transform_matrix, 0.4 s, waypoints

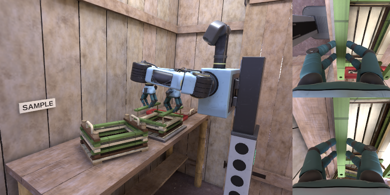R 480 3 153, 0 0 -100, -100 1 0, 20, tips 19 -18 131, 19 19 131, -19 18 131, -19 -18 130. L 302 6 155, 0 0 -100, 100 -1 0, 20, tips 19 18 130, 19 -18 131, -19 -18 131, -19 18 130. Base. Camera -173 1026 437, 54 -82 -19, -83 -56 4
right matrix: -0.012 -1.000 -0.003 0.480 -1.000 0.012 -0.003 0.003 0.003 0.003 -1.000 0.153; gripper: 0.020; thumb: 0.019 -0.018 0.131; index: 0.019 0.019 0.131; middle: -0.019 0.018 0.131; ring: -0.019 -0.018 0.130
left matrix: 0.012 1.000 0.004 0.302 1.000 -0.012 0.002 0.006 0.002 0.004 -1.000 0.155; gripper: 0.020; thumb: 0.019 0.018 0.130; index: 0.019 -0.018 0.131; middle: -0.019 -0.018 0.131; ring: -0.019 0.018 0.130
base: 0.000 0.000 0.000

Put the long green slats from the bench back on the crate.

right matrix: -0.003 -1.000 -0.003 0.480 -1.000 0.003 -0.002 0.003 0.002 0.003 -1.000 0.147; gripper: 0.005; thumb: 0.019 -0.002 0.124; index: 0.019 -0.006 0.119; middle: -0.019 -0.005 0.121; ring: -0.019 0.003 0.121
left matrix: 0.012 1.000 0.005 0.301 1.000 -0.012 -0.001 0.004 -0.001 0.005 -1.000 0.148; gripper: 0.005; thumb: 0.019 0.003 0.125; index: 0.019 0.005 0.120; middle: -0.019 0.005 0.120; ring: -0.019 -0.004 0.121
